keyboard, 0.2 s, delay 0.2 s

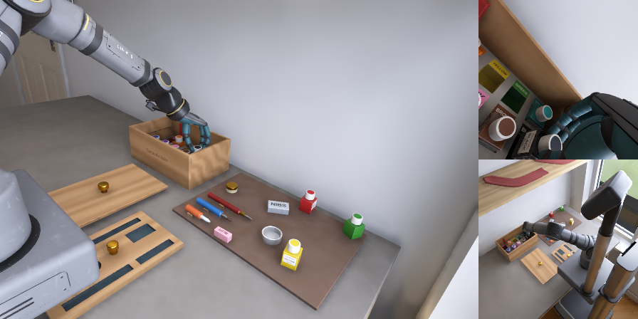R -89 376 780, 12 98 -13, 80 -2 60, 17, tips 12 23 104, 17 53 105, 3 54 105. Base. Camera 472, 4 46 89, 100 -9 0

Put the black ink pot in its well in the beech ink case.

> f8 x15
